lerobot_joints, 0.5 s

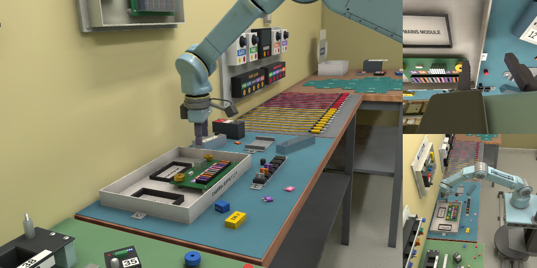R joints -13 55 -16 76 -1 56 -35, 688 39 65, 4 -4 -100, 25 -97 5, 57. Torso joints 522. Base. Camera 230 855 342, 47 -84 -27, -88 -47 -6
{"j1.pos": -13.1, "j2.pos": 54.9, "j3.pos": -15.9, "j4.pos": 76.5, "j5.pos": -1.2, "j6.pos": 56.5, "j7.pos": -34.6, "grip.pos": 79, "t1.pos": 521.6, "forward.pos": 0.0, "left.pos": 0.0, "turn_left.pos": 0.0}

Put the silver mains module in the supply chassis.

{"j1.pos": -4.8, "j2.pos": 54.5, "j3.pos": -9.2, "j4.pos": 76.2, "j5.pos": -7.0, "j6.pos": 54.4, "j7.pos": -55.8, "grip.pos": 79, "t1.pos": 521.6, "forward.pos": 0.0, "left.pos": 0.0, "turn_left.pos": 0.0}
